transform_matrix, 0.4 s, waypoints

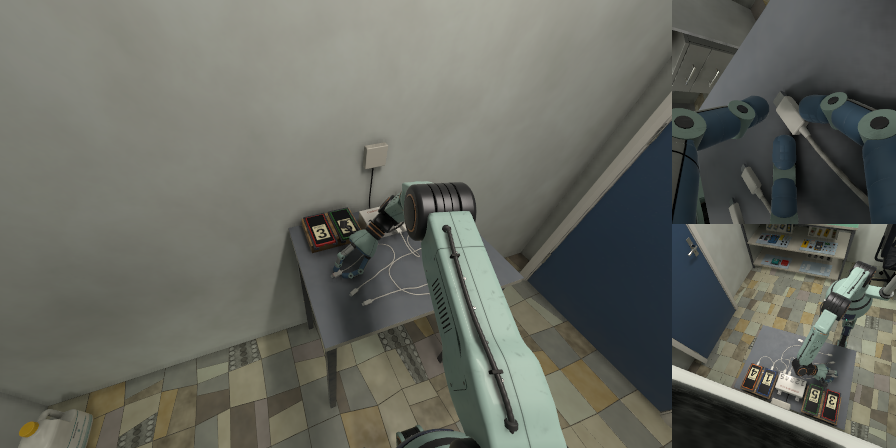R 518 10 20, -22 77 -60, 16 -58 -80, 26, tips 0 -21 147, 18 10 147, -18 11 146. Base. Camera 50 184 713, 68 -23 -70, -32 -95 0
matrix: 0.963 0.155 -0.222 0.518 0.270 -0.577 0.771 0.010 -0.008 -0.802 -0.597 0.020; gripper: 0.026; thumb: 0.000 -0.021 0.147; index: 0.018 0.010 0.147; middle: -0.018 0.011 0.146
base: 0.000 0.000 0.000

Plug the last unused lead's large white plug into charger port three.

matrix: 0.963 0.155 -0.221 0.519 0.270 -0.577 0.771 0.010 -0.008 -0.802 -0.598 0.016; gripper: 0.027; index: 0.018 0.013 0.147; middle: -0.018 0.013 0.148
